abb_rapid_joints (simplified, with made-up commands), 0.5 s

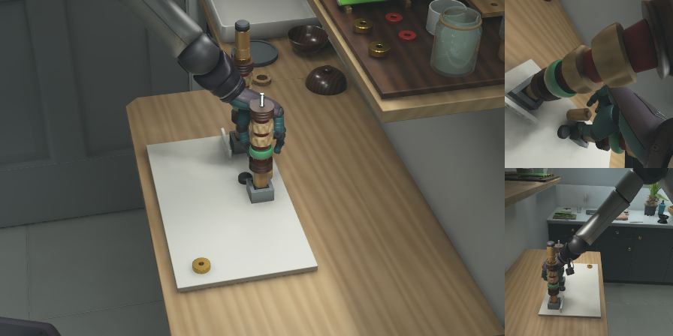R joints -32 57 -10 86 92 -10 -98, 645 209 78, 14 -31 -94, 91 42 0, 23, tips 15 20 124, 15 73 125, 7 43 74, -10 40 66, -21 39 60. Torso joints 767. Base. Camera 815 -1091 1061, -12 78 -62, 99 15 1
MoveAbsJ [-31.6,56.6,-10.0,86.3,91.6,-9.8,-97.8], v10, fine, tool0;
g_MoveTo 23.1;
Set_thumb [15.4,19.9,124.0];
Set_index [15.3,72.5,125.2];
Set_middle [6.7,43.4,73.7];
Set_ring [-9.7,39.9,66.0];
Set_little [-21.4,39.3,59.7];
Set_torso [767.0];
Set_base [0.0,0.0,0.0];

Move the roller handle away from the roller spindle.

MoveAbsJ [-31.1,58.1,-9.9,85.8,85.4,-9.6,-91.6], v30, fine, tool0;
g_MoveTo 23.6;
Set_thumb [14.5,20.0,124.1];
Set_index [15.3,73.5,125.5];
Set_middle [6.7,43.4,73.8];
Set_ring [-9.7,39.8,66.0];
Set_little [-20.7,39.0,59.2];
Set_torso [766.0];
